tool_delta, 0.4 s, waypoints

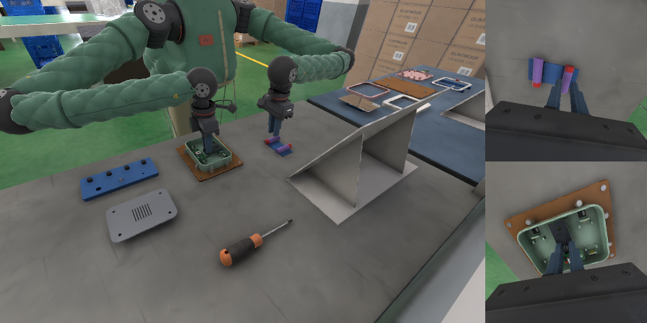R -104 431 587, 0 100 0, 46 0 -89, 13. L 124 421 680, 0 100 0, -55 0 83, 17. Camera 473, 2 64 77, 100 -3 0

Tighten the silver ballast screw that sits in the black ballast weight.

R500500500500500417500 L500500500
